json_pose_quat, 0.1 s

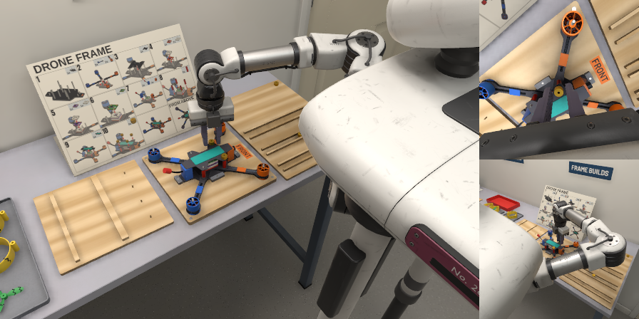R 661 80 73, 0 0 -100, -34 -94 0, 24. Base. Camera -48 486 800, 58 -41 -70, -56 -83 2
{"arm": {"position": [0.661, 0.080, 0.073], "rotation": [0.001, -0.985, 0.172, 0.000], "gripper": 0.024}, "base": [0.000, 0.000, 0.000]}

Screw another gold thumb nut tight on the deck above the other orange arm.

{"arm": {"position": [0.661, 0.081, 0.073], "rotation": [0.001, -0.994, -0.105, -0.002]}}
